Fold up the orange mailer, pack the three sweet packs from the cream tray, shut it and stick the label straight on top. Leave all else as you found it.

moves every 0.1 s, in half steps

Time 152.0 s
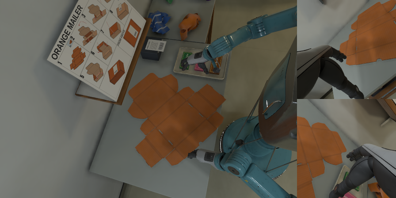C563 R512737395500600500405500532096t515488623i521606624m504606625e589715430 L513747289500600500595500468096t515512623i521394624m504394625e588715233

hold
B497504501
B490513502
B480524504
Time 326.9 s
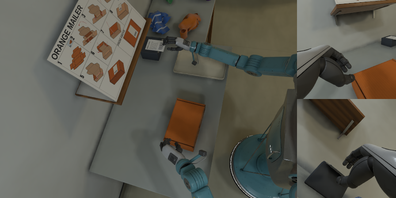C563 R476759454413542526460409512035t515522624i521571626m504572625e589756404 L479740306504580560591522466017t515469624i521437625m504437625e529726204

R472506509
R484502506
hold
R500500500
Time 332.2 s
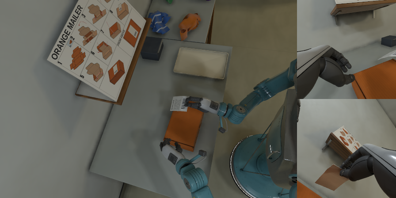C563 R500738348414541532462409514000t515541624i523550625m505554624e600772377 L479740306504580560591522466017t515469624i521437625m504437625e529726204

R518502410e492506434
R512500442
hold
hold
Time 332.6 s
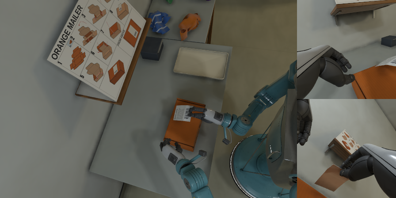C563 R503738338415540533462409514000t515541624i523550625m505554624e599772367 L479740306504580560591522466017t515469624i521437625m504437625e529726204

R500502502i496486493
hold
hold
R494518502502502506500 L504506518
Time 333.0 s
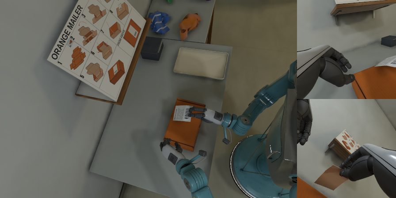C563 R502738338414540532463408514000t516541624i525549625m505554624e599772367 L479740306503580560591522466017t515469624i521437625m504437625e529726204

R490534502504504510500 L507510538
R496540500502504508500t506518492i495486493m500493496 L509512548
R504536498500502502500 L509512548
R512532496498502496500 L511512546
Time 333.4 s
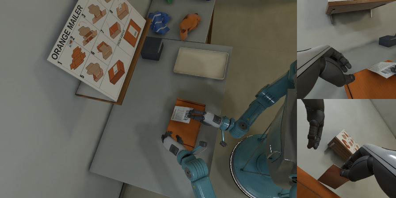C563 R502746338414536535467407514000t515541624i519550625m504552623e601773368 L481743316504580560591522466017t515469624i521437625m504437625e526730211

R514530494498502492500t508519493i500488495m500494497 L509512548
R514528494496500490500 L509512546
R512526494496500490500 L509510546
R510524496496500490500t505518492i498485493 L511510546
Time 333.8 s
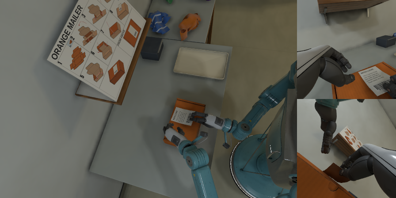C563 R505752337417543534460410516000t517541624i522551626m504552623e605774367 L483745326504580560591522466017t515469624i521437625m504437625e523734220

R508520496496500490500 L511512548
R506510498496500494500 L513514548
Ri503488495 L517514546e495514540
R502500500 L517514546e497512540
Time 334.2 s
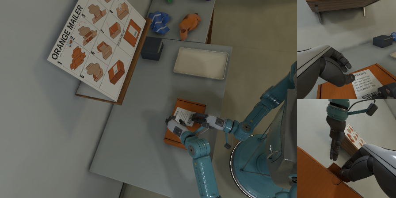C563 R506754336418547534457412518000t517541624i520551625m504551623e607774366 L486748336504580560591522466017t515469624i521437625m504437625e522738230

L517514544e499514540
Rt503518493i498485493m500496498 L515520536e503516532
L509526524e505516520
L506528512e508516508
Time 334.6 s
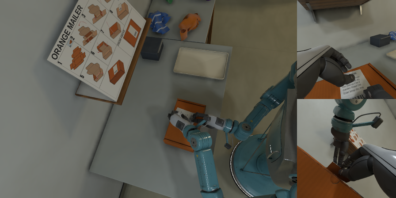C563 R506754336418547534457412518000t520540624i525550625m504551623e607774366 L488753343504580560591522466017t515469624i521437625m504437625e522741236

Rt500519493i495484493 L504528504e510514500
L502526502e510512498
L500524500e508510496
Rt502519492i500487494 L500520498500498500500e506508496
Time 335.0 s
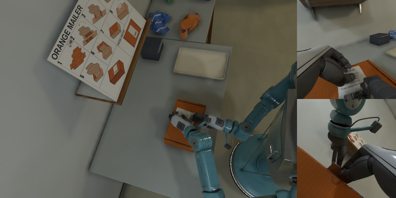C563 R506754336418547533457412518000t517540625i518550625m504551623e607774366 L488756343503579561591522466015t517468624i521437625m504438625e524743236

L500516500
Lt498500500i500502499
Lt498496499i500504499m500501500
Rt501514495i502489496m501497499 Lt499493498i499506498m500503499
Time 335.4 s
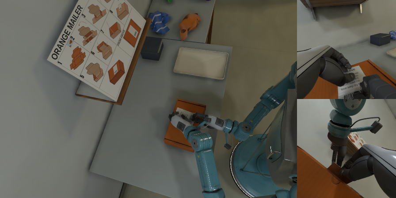C563 R506755336418547533457412518000t517541624i518551625m504551623e607774366 L488757344503579561591523467012t517466623i521440624m505438624e524743236

R500496502t500505499i501497499m500499500 Lt499493498
R498492504t500499500i499500500m500501500
R496492504t500499500i498501500 Lt499507503i501495502m499499502
R496492502t500498500i499502500m500502500 Lt499509503i501494502m499498502
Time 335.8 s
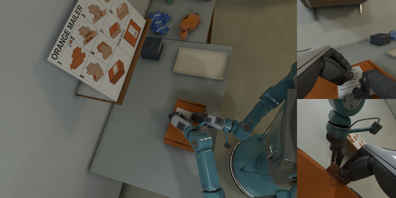C563 R506753337418547534457411518000t517539625i518552626m504552623e606774366 L488757344502579561591523467009t516464623i521440624m504438624e524744236

R498494502t499498500i499503500m500503500
R498494502500496500500t499495499i499507499m500506500 Lt499506501m499498502
R506496502500480498500t498489499i501513500m500512501 Lt498507501
R514496502500464496500t498489499i502511500m500509502e518496577
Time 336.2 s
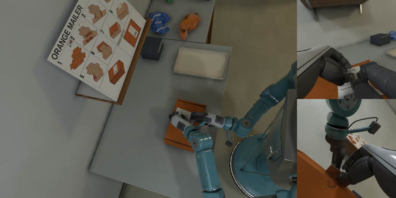C563 R506752337416547526455412514018t517529625i518562625m504562624e607774369 L488756344502579561591523467013t517466624i521437625m504439624e524744236

R522496507498456494500t497492498i503507500e521488599 Lt498507501m500497502
R526496513498454492500e523478609 Lt497506501
R529490531498456488500t498500499m500501500e521462623 Lt496505501m500495503
R533482553500458482500t498502499i501500500 Lt494503501m499495503
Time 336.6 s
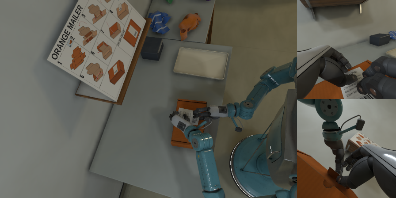C563 R511751340416554498446416499028t516523624i520566625m504565625e610769391 L489756344503579561591522466022t521475625i521437625m504438626e524744236

R528474577501466478500t497503500 Lt492499500
R524466591501476478500t497504499 Lt490496499
R515464602503488478500t496505500 Lt488498499m500501499
R509462608505496480500t496506499e523380607 L498510496t487499499m501502498
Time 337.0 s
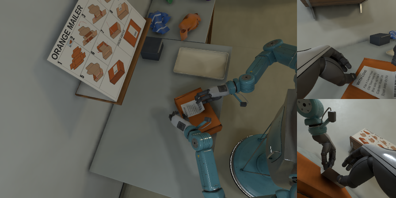C563 R515745359426566487435425489025t516526624i521566625m504565625e614750419 L489757344503579561592522467017t517469624i521437625m503436627e524744237

R503468612504504482500t497506500e530380585 L502498494t487501500m501502498
R497474612502508484500e534390563 L508476494t499500500
R495480612502512484500 L514466492t505499500
R493486604502514486500 L516470490t506499500
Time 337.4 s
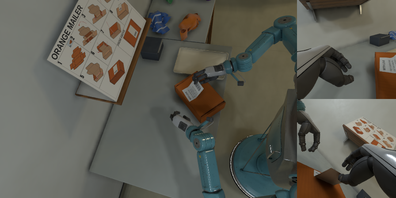C563 R515741383434575493426434492021t514529624i521566625m504565625e621727434 L491753342503580560592522467017t512469624i521437625m504437625e523743236

R494490566500510492500 L530478487
Rt499501500 L547490481
L551504481t501500500
Rt501500500 L540514485
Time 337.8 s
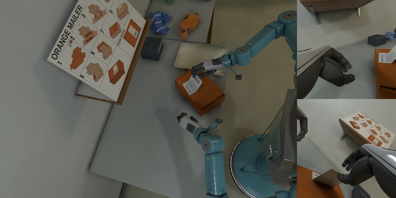C563 R514740388435576494424435494021t513529624i521566625m504565625e623721436 L500752339503580560592522467017t515469624i521437625m504437625e525744233

L524524491
L510530496
Rt501499500 L502528500
L500524500e506502494
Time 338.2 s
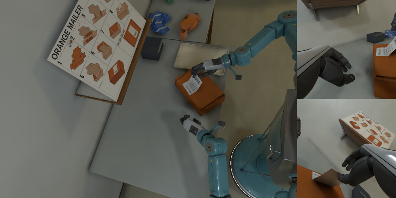C563 R514740388435576495424435494022t514529624i521566625m504565625e623721436 L502757338503580560592522466017t515469624i521437625m504437625e528747231

Rt502499500
L500504500
hold
Rt502499500
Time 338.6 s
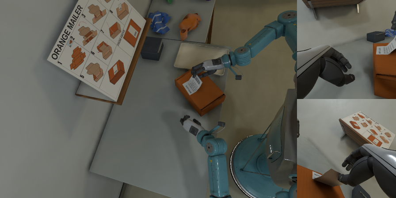C563 R514740388435576494424435494022t514528624i521566625m504565625e623721436 L502758338503580560592522466017t515469624i521437625m504437625e529747230

Rt502499500
R502500500t501500500 L502494502
R504506504500494504500 L510474510500494500500
R506510506498490508500 L521454523500490500500
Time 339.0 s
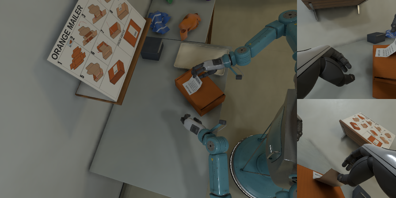C563 R515741388434575492426434492023t516528624i521566625m504565625e624721436 L503755339501580560593522469017t515469624i521437625m504437625e528747232

R508512506498488510500t499500500 L533454537500490500500
R508512504498488510500 L543466549500494500500
R508512504498488510500 L548482559500496500500e498506580
R508512506498486510500 L550492565e504506580
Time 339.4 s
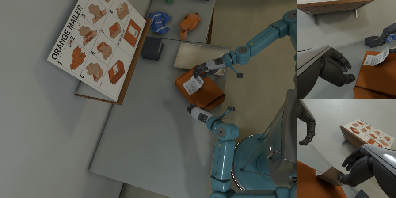C563 R516743389430570486431429488022t515528624i521566625m504565625e629721435 L511749349499580561594522473017t515469624i521437625m504437625e527748247

R508512504498486510500 L552496567e510504578
R508512504498488510500 L552498565e516504576
R508512502498488510500 L550504561e518504571
R508514504498488510500 L542510555
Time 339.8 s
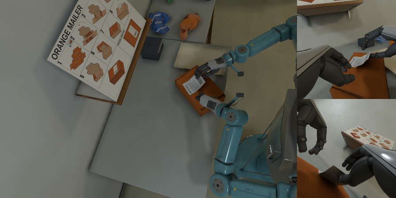C563 R518745389427564477439423482022t515528624i521566625m504565625e634726432 L523749364499580560594522473017t515469624i521437625m504437625e529749263

R508512506498488510500 L531524543
R508512506498488510500 L519534527
R506508502 L510524512
hold
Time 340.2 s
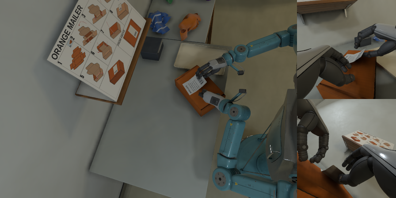C563 R519747390425560471444420479022t515528624i521566625m504565625e637735428 L526754369499580560594522473017t515469624i521437625m504437625e533751269

hold
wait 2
L500502500
R502504502500496502500 L500508500
R504508504500494504500e504524484 L498514500
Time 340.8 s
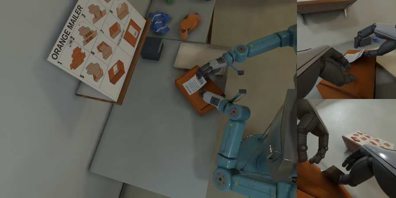C563 R519747390425559471445420478022t515528624i521566625m504565625e638736427 L527754369499580560594522473017t515469624i521437625m504437625e534752268

R506510504498492504500e507530480 L498516500
R506512504498492504500 L500518500
R506512506498492504500 L500520500
R506510504498492504500 L500518500
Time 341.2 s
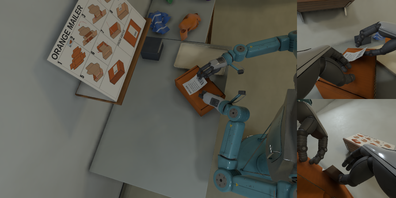C563 R521749391425557466449418476022t515528624i521566625m504565625e639742423 L526757369499579561594522473017t516469624i521437625m504437625e534753267

L500514500t498501500
hold
Lt498499500i500501500
Lt499495499i499504499m500502500
Lt499491497i499506498m500503499
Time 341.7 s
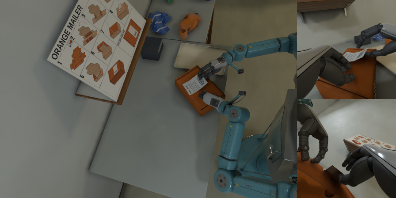C563 R521750391425556464450417476022t515528624i521566625m504565625e639743422 L527757369498579561594523473016t517468624i521438625m505437625e534753267

Lt499493498
R498500502 Lt499505501i500496501m499500501
hold
L500512500m499499502
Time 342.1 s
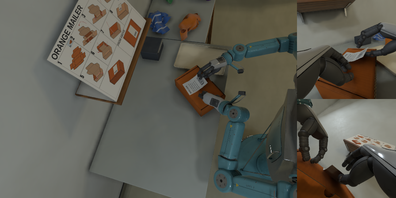C563 R521750391425556464450417476022t515528624i521566625m504565625e639743422 L526757369498579561593523473012t516465623i521439625m505437624e534753267

Lt500505502
Lm499499502
Lt499505501
R498502500t500504500i500496500m500495500 Lt499506501
R500506502 Lt498506501m499499502
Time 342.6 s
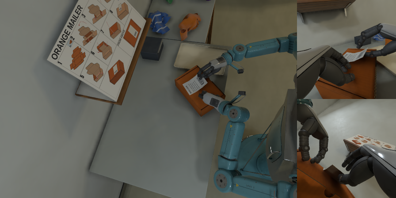C563 R521750391425556464450417476019t515530624i521564625m504563625e639743422 L526757369498579561593523473015t516467624i521437625m504438625e534753267

R502508502t500504500i500496500m500495500
R502508502t500504500i500496500m500495500 Lt498506501
R502508502t500504500i500496500m500495500 Lm499498502
R502506502t500504500i500496500m500495500
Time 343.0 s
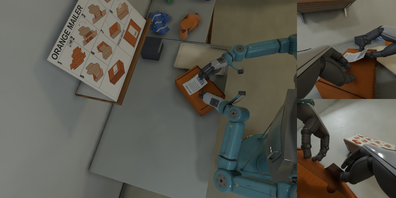C563 R522752392425556464450417476008t515535624i521559625m504557625e639744421 L526757369498579561593523473016t516469624i521437625m504438625e534753267

R502506502t500504500i500496500m500495500 Lt497505501m499497502
R502506502t500504500i500496500m500495500 Lt497505501
Rt500504500i500495500
Rt500504500i500495500
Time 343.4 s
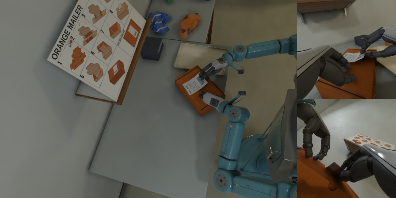C563 R522753392425556464450417476000t515538625i521554625m504552626e640745421 L526757369498579561593523473016t516469624i521437625m504438625e534753267

Rt500505500i500496500 Lm499496502
Rt500503499i500499499m501498499
Rt500507497i499496498m501496498 Lt496506501
Rt501512495i499493496m501494497
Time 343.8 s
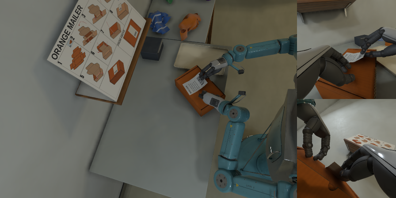C563 R522753392425556464450417476000t515539624i521552625m504552626e640744421 L526757369498579561593523473016t516469624i521437625m504438625e534753267

Rt501513495 Lm499496502
Ri500493497m500494497
hold
Re500508492
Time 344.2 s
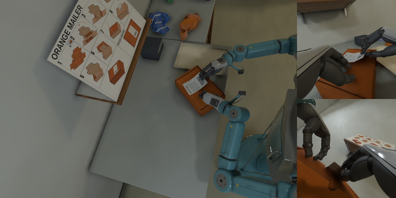C563 R522753392425556464450417476000t515540624i521551625m504551625e640745421 L526757369498579561594523473016t516469624i521437625m504438625e534753267

Re501522480 Lm500495501
Re499534472
Re497540466 Lm500495502
Re493542460
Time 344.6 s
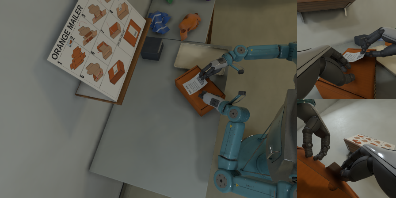C563 R522753392425556464450417476000t515540624i521551625m504551625e639751415 L526757369499579561594523473016t516468624i521437625m504437625e534753267

R500500500500498500500e489546452 Lt495508501
Re485548446
R500500500500500500500e480550439
Re474550435
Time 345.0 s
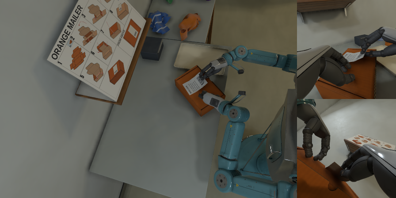C563 R522752392425555463450417475000t515540624i521551625m504551625e636761404 L526757369498579561594523473016t516468624i521437625m504437625e534753267

Re466548431 Lt494508502
R500502502e458542427
Re450538425
Re444532424
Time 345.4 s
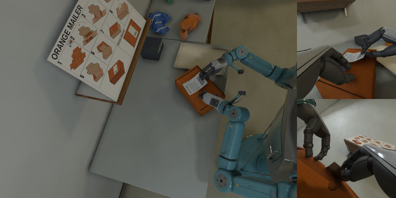C563 R522753392425555463450417475000t515540624i521551625m504551625e628771388 L526757369499579561594523473017t516468625i521437625m504435626e534753267

R498500500e440524428 Lt494509501m499498501
R496494500502500492500e447512455 Lm499499501
R492490498508500482500e466500497
R488486496513500476500 Lt494509500
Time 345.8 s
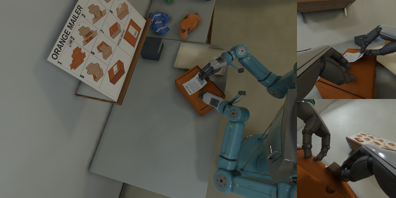C563 R521751391430563466444422472000t515541624i521551625m504551625e617773379 L526757369498579561594523473017t516469625i521437625m504435626e534753267

R486482494513500472500 Lm500499500
R484480494513500470500 Lt494509500m501500500
R484482494515500470500
R484484494515500470500
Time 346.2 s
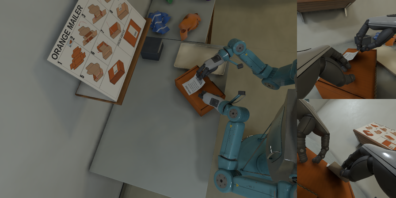C563 R519748390445579473429439465000t515541624i521551625m504551625e612770390 L526757369498579561594523473018t516469624i521437625m505436626e535753267

R482484492513500470500 Lt493508501m499501500
R482484492513500472500
R484486494513500474500 Lt492508501
R484488496511500476500
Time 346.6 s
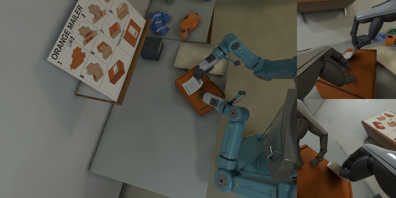C563 R516745389463591482418458460000t515541624i521551625m504551625e602763400 L526757370498579561594523473018t515470624i521437625m504436626e535753267

R484492494511500478500 Lm500502500
R486494494508500482500
R490494496506500486500
R494496498504500490500
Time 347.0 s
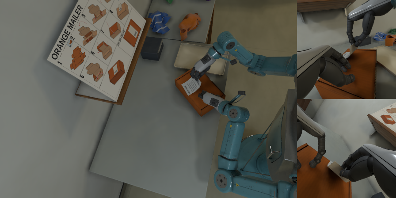C563 R514744388474596487414471458000t515541624i521551625m504551625e594758404 L526757369498579561594523473018t515470624i521437625m504436626e534753267

Lm500502499
Lm500503499
hold
Rt502511496i499494498m500494497
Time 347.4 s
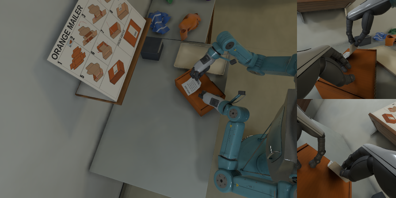C563 R514744388475596488414472458000t515541624i521551625m504551625e593757405 L526757369498579561594523473017t515469624i521437625m504437625e535753267

hold
R500498502
Lt492508502
R502498502
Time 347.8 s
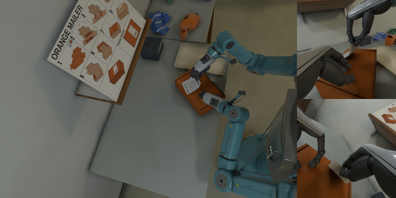C563 R514743388475596488414472458000t516540624i521552625m503550625e593757405 L526757369499579561594522473016t516469625i521437625m504438625e534753267

R500498500
Lm500499500
hold
Lt491509500
